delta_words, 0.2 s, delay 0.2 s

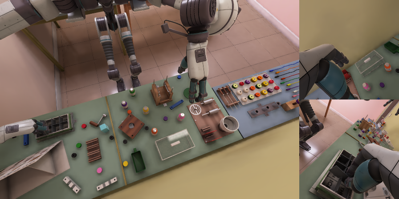R -571 718 153, 7 100 6, 93 -8 37, 0, tips 21 50 152, 28 66 154, 6 67 154. L 153 466 287, 0 100 0, -27 0 96, 119, tips 22 14 152, 30 -130 154, 6 -130 154. Base. Camera 767, 0 91 42, 100 0 0

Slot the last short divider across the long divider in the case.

R down 11 tipaway 0t500499500i500501500m500501500 L left 1 down 1 near 2 tipaway 0 B500500500
